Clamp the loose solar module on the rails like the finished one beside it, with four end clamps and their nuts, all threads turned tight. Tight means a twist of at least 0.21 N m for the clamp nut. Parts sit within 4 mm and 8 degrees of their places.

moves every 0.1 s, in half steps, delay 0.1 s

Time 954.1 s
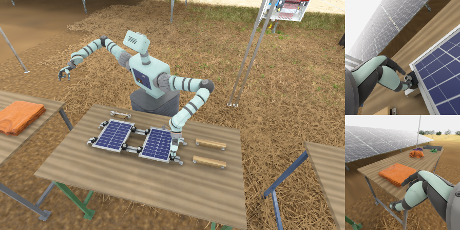C544 R290693543505572430400500494034t513507605i513571605m505536562e354652635 L506721393500600495506505600013t513478605i512443606m506463558e556650469

L502496501500486500500m500500502
L501494503500468500500
L501496503500440500500m500500501
L502498501500414500500
L500498500501402498500
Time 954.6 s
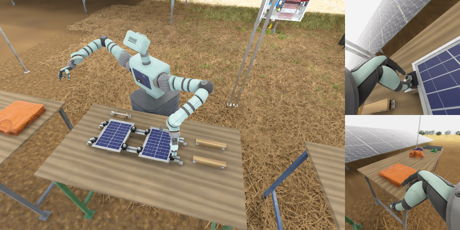C544 R290693543505572430400500494034t513507605i513571605m505536562e354652635 L507721394501600496480505598012t513478605i513443605m505463562e554650465

L499498502501400498500
L498496504499400497500
L500498504499398497500
L501498503500398500500e430504445
L501496503500400500500
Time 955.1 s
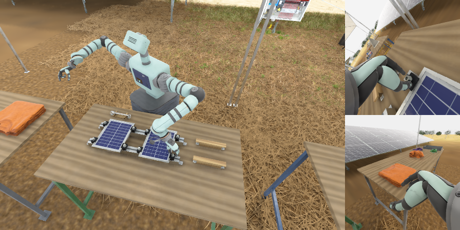C544 R290693543505572430400500494034t513507605i513571605m505536562e354652636 L507721394505600498409505542012t512478605i513443605m505463562e538651447

L499494502501400498500
L499498502501400498500
L499498502500400500500
L501498503500400500500
L501498503500402500500
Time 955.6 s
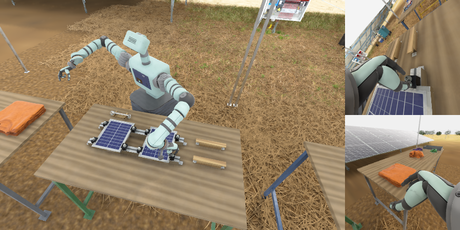C544 R290693543505572430400500494034t513507605i513571605m505536562e355652636 L506721394504600503419505441012t512478605i513443605m505463562e522655437

L502498501500402500500
L502498501500402500500
L502498501500402500500
L502496501500402500500
L504496502500400500500
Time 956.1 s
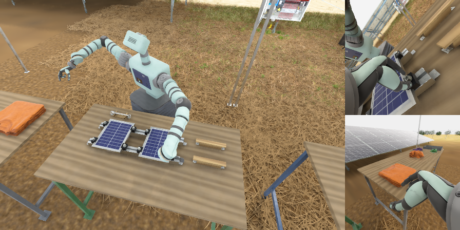C544 R290693543505572430400500494034t513507605i513571605m505536562e355652636 L506721394500600505491505401012t512478605i513443605m505463562e521660435

L503498504500400500500
L503498504499402502500
L502496501497402501500
L500496500498400499500
L499496502499398502500
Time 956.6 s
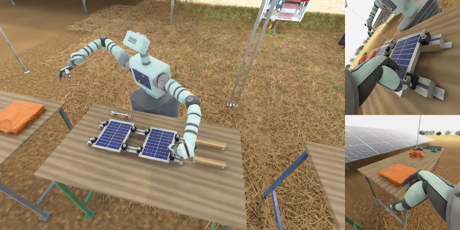C544 R290693543505572430400500494034t513507605i513571605m505536562e355652636 L506721394496600503581505442012t512478605i513443605m505463562e539658446

L501496503499398502500
L501496503497400501500
L501496503497404501500e530448557
L503498504500424500500
L501498503499450502500
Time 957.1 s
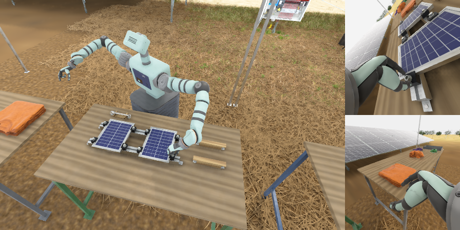C544 R290693543505572430400500494034t513507605i513571605m505536562e354652636 L506721393495600499597505523012t512478605i513443605m505463562e547645459

L501498503497476501500
hold
L501498503500500500500
hold
hold
L501498503500492500500t500494500i500504500
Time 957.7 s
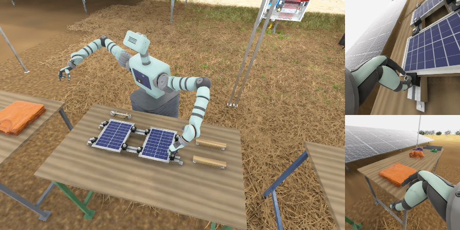C544 R290693543505572430400500494034t513507605i513571605m505536562e354652635 L506721393495600497589505545012t512478605i513443605m505463562e549642463

L501500503502486501500
L502500501500490500500t500494500i500504500
L502498501t500495500i500504500
L501496503500500500500t500500499i500504500
L501498503500504500500t500500499i501504500
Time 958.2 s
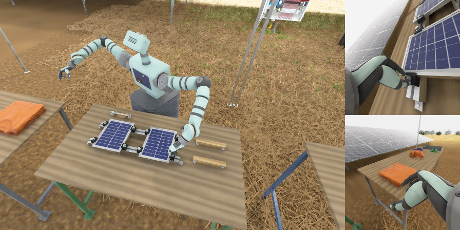C544 R290693543505572430400500494034t513507605i513571605m505536562e354652635 L506721393496600497586505551005t513473605i513448605m505463562e549641463

L502498501500520500500i501505500
L502498501500540500500t501493499i501504499m500500499
L500498500500564500500t501488497i501510496m500500497
L502498501500584500500t501483495i502514494
L499498502500592500500m500500497
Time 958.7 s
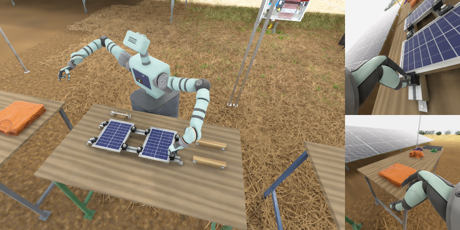C544 R290693543505572430400500494034t513507605i513571605m505536562e354652635 L506721393495600499599505516002t513472604i513451605m505463561e546648456

L499498502500594500500m500500497
L499498502500594500500
L499498502500594500500m500500497
L501498503500594500500e434542446
R501498503 L500498504501594498500
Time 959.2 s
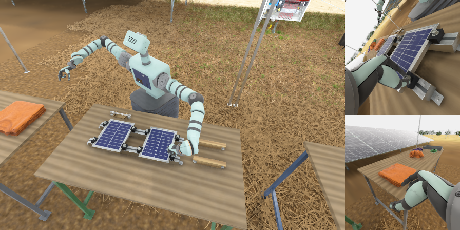C544 R290693543505572430400500494034t513507605i513571605m505536562e354652636 L506721393495600503574506433001t513471604i513451605m505463557e534661442

L498498504499594497500m500500498
L498498504499594497500
L500496504501594498500
L500498504500594500500m500499498
L500498504498596499500
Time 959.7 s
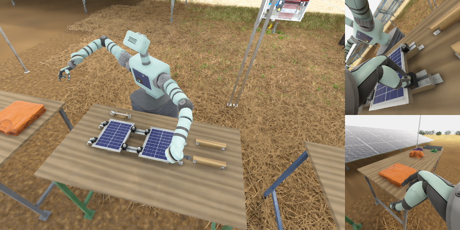C544 R290693543505572430400500494034t513507605i513571605m505536562e355652636 L506721394499600506496505400002t513471604i513451605m506463554e521661435

L503496504499596497500
L503498504501596498500
L503498504500594500500
L503498504498594499500
L503498504498596499500
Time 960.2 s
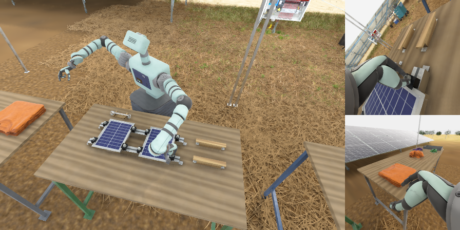C544 R290693543505572430400500494034t513507605i513571605m505536562e355652636 L506721394504600504420505441002t513471604i513451605m506462553e523654438

L503498504500594500500
L504498502500594500500
L504498502499594502500
L504498502499594502500
L504498502500594500500
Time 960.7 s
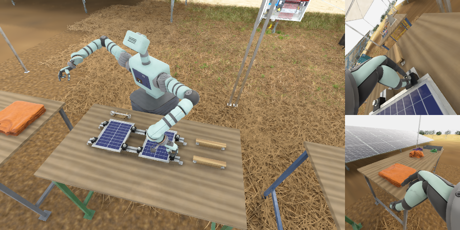C544 R290693543505572430400500494034t513507605i513571605m505536562e355652636 L506721394505600499403505525002t513471604i513451605m506462553e536651446

L504498502500594500500
L504498500501594503500
L504498500501594503500
L504498502499596502500e555502566
L502498501499592502500
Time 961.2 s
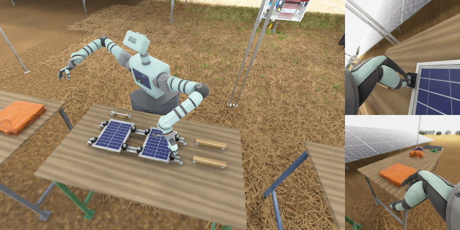C544 R290693543505572430400500494034t513507605i513571605m505536562e354652636 L506721394503600497451505587002t513471604i513451605m506462553e548649458

L502498501500574504500
L503496499500554504500
L502496501499530502500
hold
hold
